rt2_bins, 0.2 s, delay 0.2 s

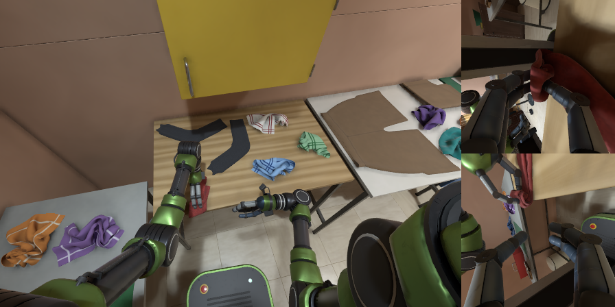R 367 -87 843, 5 88 -47, -2 -47 -88, 34, tips 0 -26 145, 12 25 147, -12 25 146. L 430 77 822, -83 1 -56, 56 -1 -83, 4, tips 0 9 143, 12 -12 146, -12 -12 146. Base. Head -9 54. Camera 105 -12 1622, 57 -9 -82, -15 -99 0

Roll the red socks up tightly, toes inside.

0 128 128 128 128 128 128 186 128 128 128 128 128 128 128 128 128 130 128 127 128 120 129 255 128 128 128 128 128 128 128 128 128 128 128 128 128 128
